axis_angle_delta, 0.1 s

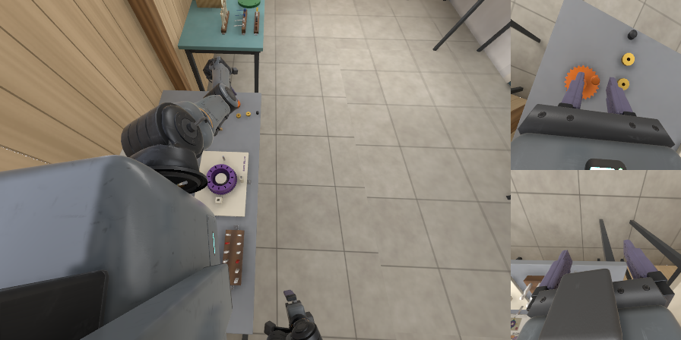R 254 -196 122, 0 0 -100, 0 -100 0, 94. L 183 838 85, 42 1 -91, 3 -100 0, 40. Base. Head 80 68. Camera 170 56 857, 6 37 -93, 98 -17 0

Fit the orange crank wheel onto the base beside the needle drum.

right position: 0.0 0.0 0.0
left position: 0.6 0.0 -1.7; rotation: 0.24 0.71 0.66 0.5
base: 0.0 0.0 0.0
head: -0.1 0.0
